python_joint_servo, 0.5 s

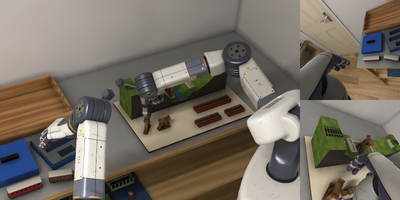R joints 107 42 -120 85 -109 90 -60, 621 -361 122, 1 0 -100, 23 -97 0, 60, tips 15 10 125, 24 84 126, 6 84 125, -10 40 66, -21 39 60. L joints 99 34 -62 91 66 -101 50, 606 156 369, 0 0 -100, -100 0 0, 96, tips 15 12 123, 21 -106 124, 4 -106 125, -13 -107 122, -28 -104 102. Torso joints 657. Base. Camera -33 927 1373, 34 -69 -64, -88 -47 3
right.servo_j([1.867, 0.728, -2.092, 1.490, -1.896, 1.579, -1.048])
right.gripper.move(0.060)
right.move_thumb(0.015, 0.010, 0.125)
right.move_index(0.024, 0.084, 0.126)
right.move_middle(0.006, 0.084, 0.125)
right.move_ring(-0.010, 0.040, 0.066)
right.move_little(-0.021, 0.039, 0.060)
left.servo_j([1.720, 0.586, -1.080, 1.593, 1.159, -1.764, 0.865])
left.gripper.move(0.096)
left.move_thumb(0.015, 0.012, 0.123)
left.move_index(0.021, -0.106, 0.124)
left.move_middle(0.004, -0.106, 0.125)
left.move_ring(-0.013, -0.107, 0.122)
left.move_little(-0.028, -0.104, 0.102)
torso.move(0.657)
base.move(0.000, 0.000, 0.000)

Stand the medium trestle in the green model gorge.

right.servo_j([1.838, 0.715, -2.097, 1.481, -1.903, 1.567, -1.025])
right.gripper.move(0.059)
right.move_thumb(0.015, 0.009, 0.124)
right.move_ring(-0.010, 0.040, 0.065)
right.move_little(-0.022, 0.039, 0.059)
